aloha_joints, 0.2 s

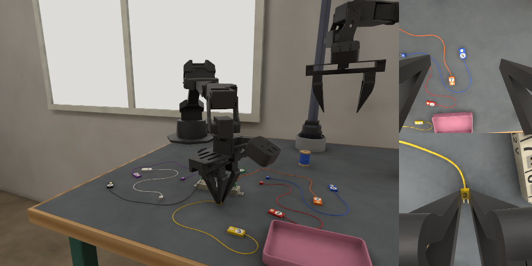R joints 37 56 38 0 85 -39, 525 -121 15, 0 0 -100, -97 23 0, 7. L joints 59 22 67 1 94 60, 290 77 186, -4 4 -100, 0 100 4, 66. Camera 944 67 258, -85 -48 -22, -49 87 -1
[1.035, 0.383, 1.170, 0.013, 1.646, 1.039, 1.00, 0.646, 0.985, 0.672, -0.005, 1.485, -0.688, 0.10]

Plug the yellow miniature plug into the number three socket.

[1.035, 0.383, 1.170, 0.013, 1.646, 1.039, 1.00, 0.646, 0.983, 0.676, -0.005, 1.482, -0.687, 0.00]
